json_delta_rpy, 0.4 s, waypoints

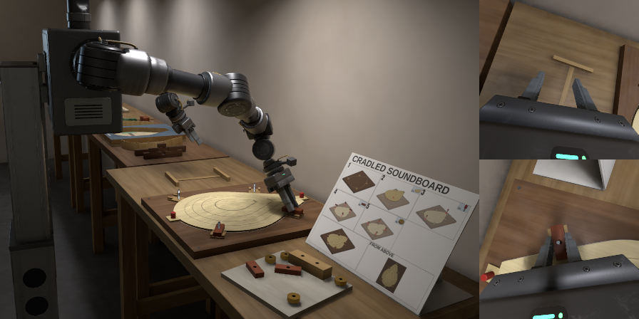R 664 -196 56, 32 -45 -83, -81 -58 0, 23. L 531 402 155, 60 8 -80, 13 -99 0, 56. Base. Camera -91 -1453 593, 39 88 -26, 92 -40 4

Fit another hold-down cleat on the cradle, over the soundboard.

{"right": {"position": {"x": -0.1, "y": -0.2, "z": -7.8}, "rotation": {"roll": 0.4, "pitch": 0.3, "yaw": 0.0}, "grip": 0.00}, "left": {"position": {"x": 0.8, "y": -0.4, "z": -0.5}, "rotation": {"roll": 0.0, "pitch": 0.1, "yaw": 0.0}}, "base": {"forward": -0.1, "left": 0.0, "turn_left": 0.0}}
